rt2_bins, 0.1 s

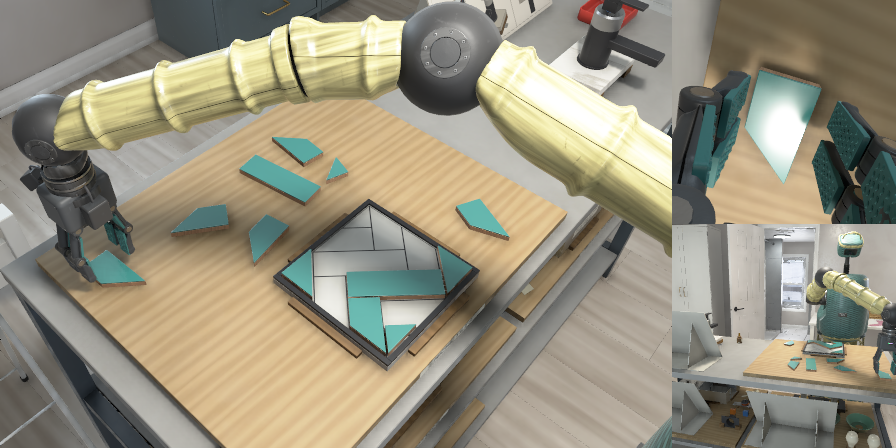R 911 184 922, -1 0 -100, 7 -100 0, 56. Base. Camera 244 399 1675, 45 -49 -74, -72 -69 2

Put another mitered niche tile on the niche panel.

0 128 128 128 128 129 129 127 128 128 128
